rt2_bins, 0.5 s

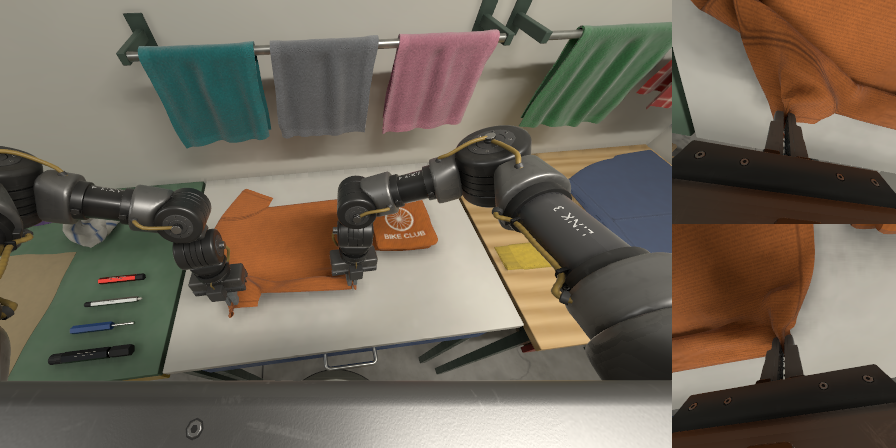R 415 -44 886, -11 -2 -99, 14 -99 0, 4. L 353 262 908, -14 -2 -99, 13 -99 0, 4. Base. Head 0 54. Camera 122 0 1560, 58 0 -81, 0 -100 0

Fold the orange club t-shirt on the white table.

0 120 128 120 131 108 128 252 98 124 109 131 103 128 251 128 128 128 128 128
